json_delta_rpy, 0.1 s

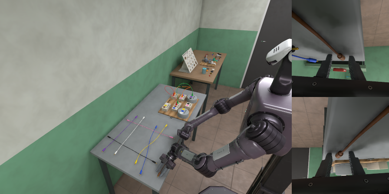R 519 -211 16, 27 -74 -61, 94 34 0, 36. L 514 248 17, 26 75 -61, -94 33 1, 36. Base. Camera 207 814 1095, 47 -68 -56, -84 -54 -4

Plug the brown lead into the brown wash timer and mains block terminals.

{"right": {"grip": 0.12}, "left": {"grip": 0.12}}
